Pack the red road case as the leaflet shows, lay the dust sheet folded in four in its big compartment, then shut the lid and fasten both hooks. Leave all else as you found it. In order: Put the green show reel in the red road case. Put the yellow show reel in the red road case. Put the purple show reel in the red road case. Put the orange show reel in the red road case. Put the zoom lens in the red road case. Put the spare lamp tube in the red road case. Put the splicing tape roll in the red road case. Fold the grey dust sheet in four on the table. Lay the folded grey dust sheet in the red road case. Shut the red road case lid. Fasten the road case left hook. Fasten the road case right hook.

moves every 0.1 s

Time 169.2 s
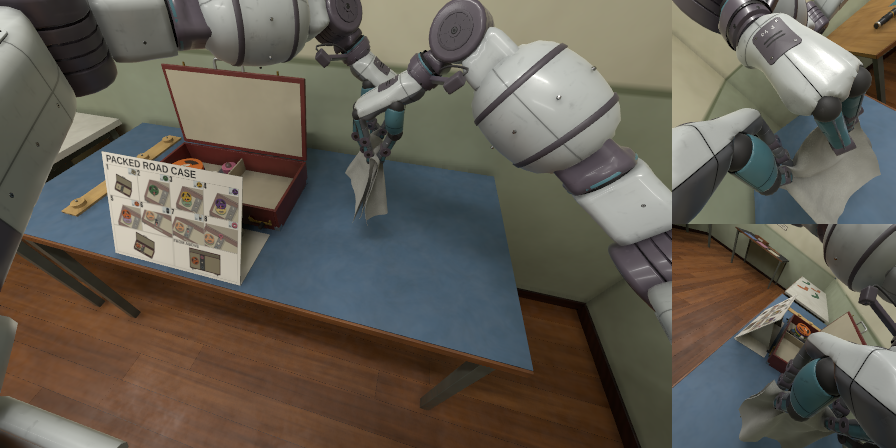C548 R520584380500600500404500527000t522541654i530561654m505562654e617574300 L528584409503600509404500526000t521455653i530437655m507440653e416521348 E515548

R452500512 L451499512e469505491
R451500511 L451500511e471505491
R451500511 L451501511e472505490
R452498511 L452500512e475503490
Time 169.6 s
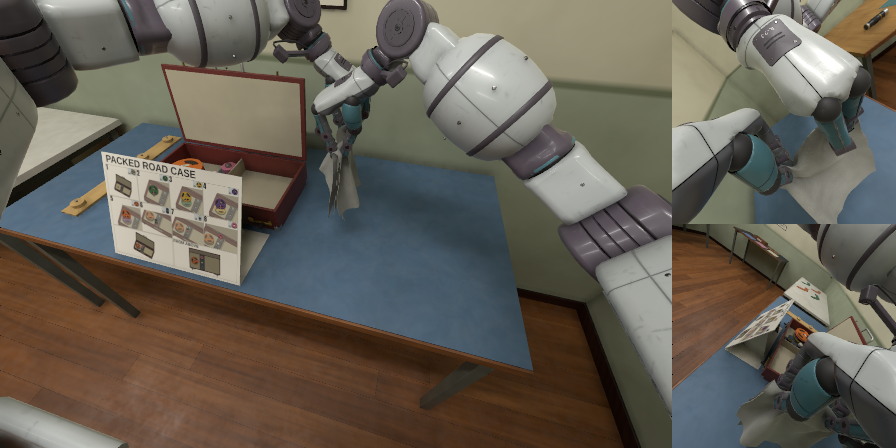C548 R500584385500600499404500527000t522541654i530561654m505562654e602573310 L508584414503600509404500527000t521455653i530437655m507440653e403523344 E515548

R459501510 L458501510e480503492
R467501507 L467500508
R482500504 L482500504
L494500502
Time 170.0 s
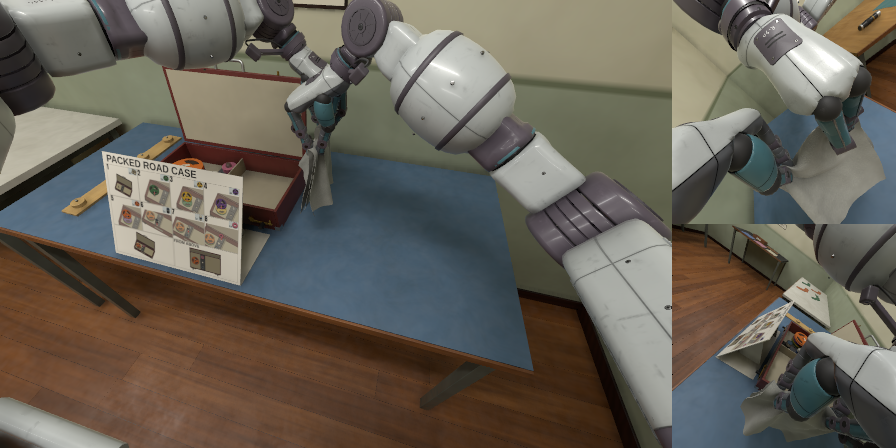C548 R489584388501600499404501527000t522541654i530561654m505562654e592571315 L497584417503600509404501527000t521455653i530437655m507440653e397524341 E515548

L501500500
hold
hold
hold
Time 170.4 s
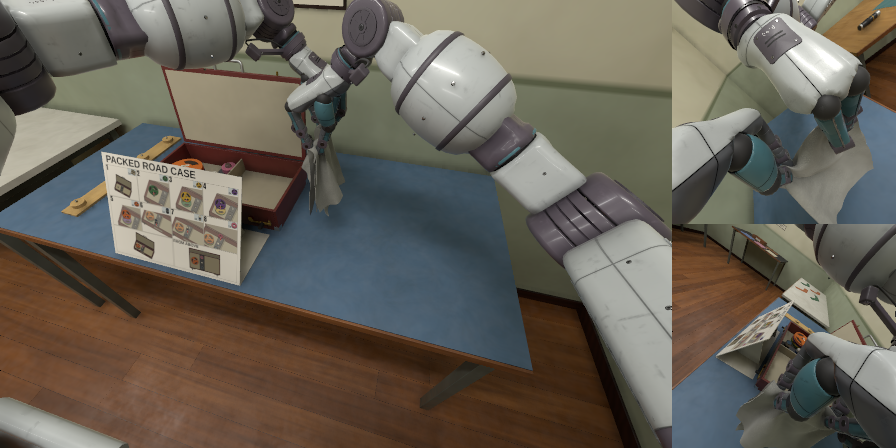C548 R489584388500600500404500527000t522541654i530561654m505562654e592571315 L497584417502600509404500527000t521455653i530437655m507440653e396524342 E515548

R498500500 L498500500
hold
R500500500
hold
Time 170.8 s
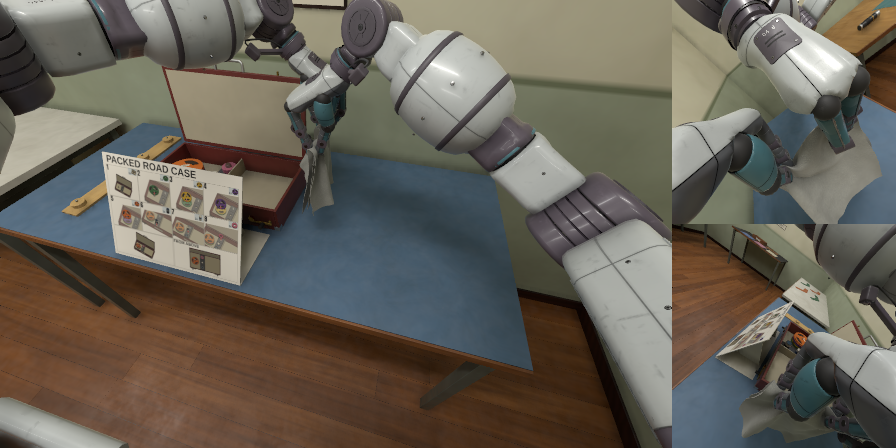C548 R489584388500600500404500527000t522541654i530561654m505562654e592571315 L496584417502600509404500527000t521455653i530437655m507440653e396524342 E515548

hold
hold
hold
hold
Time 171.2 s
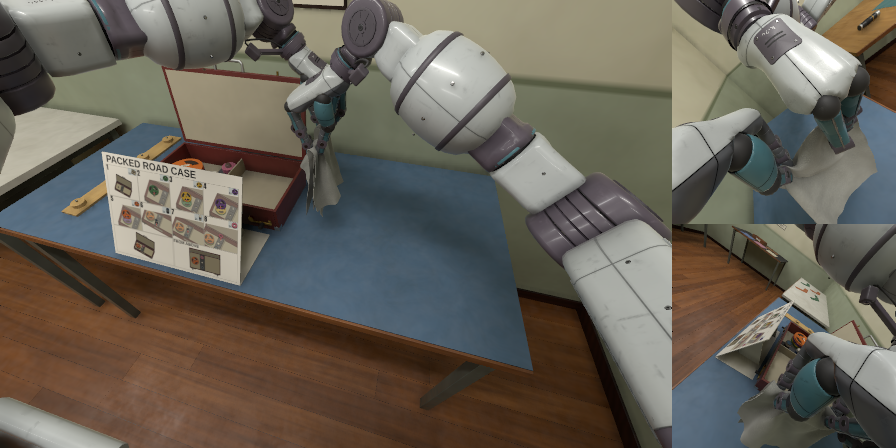C548 R489584388500600500404500527000t522541654i530561654m505562654e592571315 L496584417502600509404500527000t521455653i530437655m507440653e396524342 E515548

hold
R500500500 B501502500
B502506500
L499500501 B504511500
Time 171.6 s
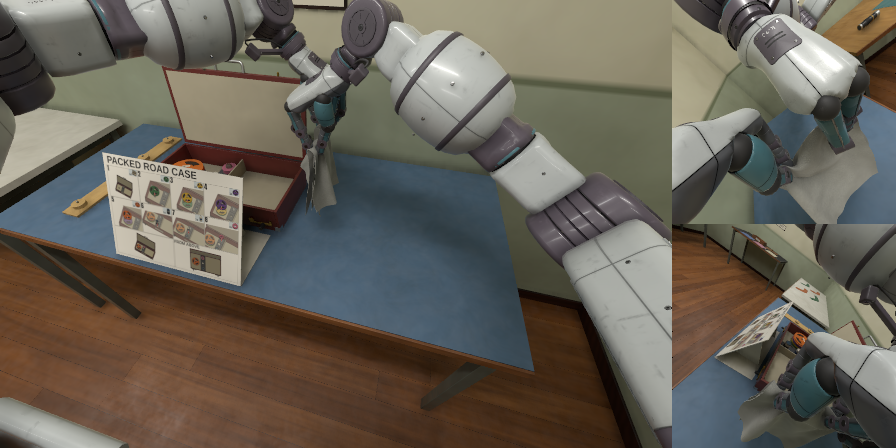C548 R489584388500600500404500527000t522541654i530561654m505562654e592571315 L496584417502600509404500527000t521455653i530437655m507440653e396524342 E515548

B505517500
B507522499
B509527499
B511531499
